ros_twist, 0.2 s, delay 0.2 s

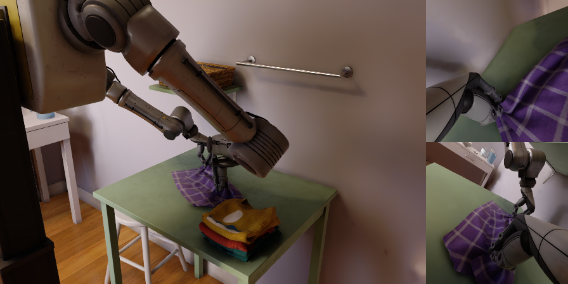R 540 -126 46, 1 3 -100, 44 90 4, 0, tips 17 43 133, 26 49 134, 5 53 134, -11 51 132. L 685 62 26, -3 2 -100, -83 56 4, 0, tips 19 -51 131, 27 -62 136, 5 -58 135, -11 -53 131. Base. Camera -352 -831 662, 72 59 -36, 64 -77 0

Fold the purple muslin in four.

right_twist: {linear: {x: -0.022, y: 0.037, z: 0.002}, angular: {x: -0.01, y: -0.05, z: -0.20}}
right_gripper: {position: 0.000}
right_thumb: {thumb_x: 0.000, thumb_y: 0.000, thumb_z: 0.000}
right_index: {index_x: 0.000, index_y: 0.000, index_z: 0.000}
right_middle: {middle_x: 0.000, middle_y: 0.000, middle_z: 0.000}
right_ring: {ring_x: 0.000, ring_y: 0.000, ring_z: 0.000}
left_twist: {linear: {x: 0.000, y: 0.000, z: 0.000}, angular: {x: 0.00, y: 0.00, z: 0.00}}
left_gripper: {position: 0.000}
left_thumb: {thumb_x: 0.000, thumb_y: 0.000, thumb_z: 0.000}
left_index: {index_x: 0.000, index_y: 0.000, index_z: 0.000}
left_middle: {middle_x: 0.000, middle_y: 0.000, middle_z: 0.000}
left_ring: {ring_x: 0.000, ring_y: 0.000, ring_z: 0.000}
cmd_vel: {linear: {x: 0.000, y: 0.000}, angular: {z: 0.00}}
